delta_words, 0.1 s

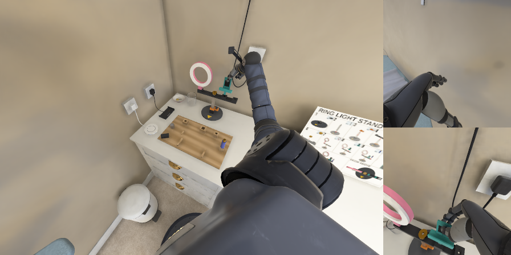R 225 400 727, -38 90 24, 48 -3 88, 1, tips 15 38 124, 23 55 125, 7 54 125, -10 42 56, -22 42 51. L -625 274 -131, -35 61 70, 89 0 45, 96, tips 15 12 123, 21 -106 124, 4 -106 125, -13 -107 122, -28 -104 102. Base. Head -42 49. Camera 703, 0 76 65, 100 0 0

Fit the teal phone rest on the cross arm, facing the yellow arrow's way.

R down 2 close 1t502519492i498491497m499490496r500500500l501500500 L right 0t500500500 B500500500
